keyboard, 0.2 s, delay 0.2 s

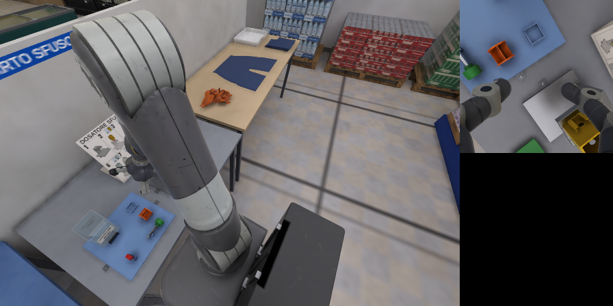R -380 696 389, -38 93 -1, -46 -18 87, 59, tips 0 -42 176, 30 123 159, 0 40 178, -30 123 159. Camera 908, 0 79 62, 100 0 0

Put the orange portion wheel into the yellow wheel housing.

> a5 f17 s16 i1 q7 l4
